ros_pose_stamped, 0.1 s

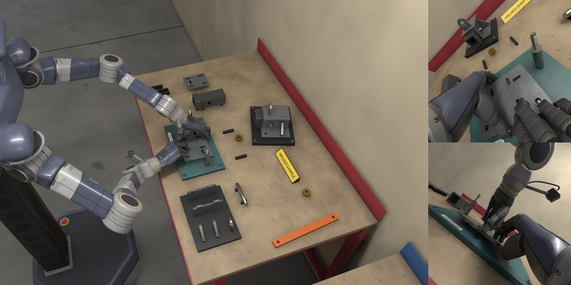R 557 -52 38, 71 25 -66, 62 22 75, 10, tips 15 32 125, 24 56 125, 6 57 125, -10 43 56, -22 41 51. L 609 -6 31, -13 0 -99, -99 -2 13, 96, tips 15 18 118, 20 -114 119, 4 -117 119, -13 -112 118, -28 -108 100. Base. Camera 367 -983 1197, 21 61 -76, 94 -33 0
right_pose: {position: {x: 0.5568, y: -0.0523, z: 0.0382}, orientation: {x: 0.526, y: 0.745, z: 0.336, w: 0.236}}
right_gripper: {position: 0.0096}
right_thumb: {thumb_x: 0.0153, thumb_y: 0.0317, thumb_z: 0.1247}
right_index: {index_x: 0.0243, index_y: 0.0561, index_z: 0.1251}
right_middle: {middle_x: 0.0060, middle_y: 0.0566, middle_z: 0.1247}
right_ring: {ring_x: -0.0100, ring_y: 0.0431, ring_z: 0.0561}
right_little: {little_x: -0.0219, little_y: 0.0415, little_z: 0.0513}
left_pose: {position: {x: 0.6087, y: -0.0060, z: 0.0313}, orientation: {x: 0.713, y: -0.698, z: -0.047, w: 0.044}}
left_gripper: {position: 0.0960}
left_thumb: {thumb_x: 0.0154, thumb_y: 0.0183, thumb_z: 0.1182}
left_index: {index_x: 0.0202, index_y: -0.1137, index_z: 0.1192}
left_middle: {middle_x: 0.0037, middle_y: -0.1165, middle_z: 0.1194}
left_ring: {ring_x: -0.0128, ring_y: -0.1118, ring_z: 0.1184}
left_little: {little_x: -0.0275, little_y: -0.1077, little_z: 0.0999}
base: {forward: 0.0000, left: 0.0000, turn_left: 0.000}

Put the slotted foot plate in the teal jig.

right_pose: {position: {x: 0.5569, y: -0.0523, z: 0.0402}, orientation: {x: 0.527, y: 0.746, z: 0.332, w: 0.234}}
right_gripper: {position: 0.0125}
right_thumb: {thumb_x: 0.0153, thumb_y: 0.0297, thumb_z: 0.1247}
right_index: {index_x: 0.0243, index_y: 0.0581, index_z: 0.1251}
right_middle: {middle_x: 0.0060, middle_y: 0.0586, middle_z: 0.1247}
right_ring: {ring_x: -0.0102, ring_y: 0.0433, ring_z: 0.0560}
right_little: {little_x: -0.0212, little_y: 0.0407, little_z: 0.0520}
left_pose: {position: {x: 0.6078, y: -0.0067, z: 0.0303}, orientation: {x: 0.714, y: -0.697, z: -0.048, w: 0.047}}
left_thumb: {thumb_x: 0.0154, thumb_y: 0.0160, thumb_z: 0.1187}
left_index: {index_x: 0.0201, index_y: -0.1133, index_z: 0.1194}
left_middle: {middle_x: 0.0037, middle_y: -0.1159, middle_z: 0.1194}
left_ring: {ring_x: -0.0120, ring_y: -0.1042, ring_z: 0.1205}
left_little: {little_x: -0.0281, little_y: -0.1085, little_z: 0.0994}
base: {forward: 0.0001, left: 0.0000, turn_left: 0.000}
